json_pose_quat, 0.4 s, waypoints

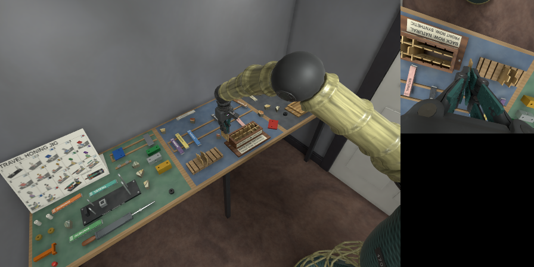R 713 -557 175, 0 0 -100, 71 70 1, 3. Base. Camera 590 233 954, 23 -67 -71, -97 -21 -11
{"arm": {"position": [0.713, -0.557, 0.175], "rotation": [0.001, 0.385, 0.923, 0.003], "gripper": 0.003}, "base": [0.000, 0.000, 0.000]}

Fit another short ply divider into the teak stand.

{"arm": {"position": [0.606, -0.661, 0.159], "rotation": [0.000, 0.386, 0.923, 0.000], "gripper": 0.000}}
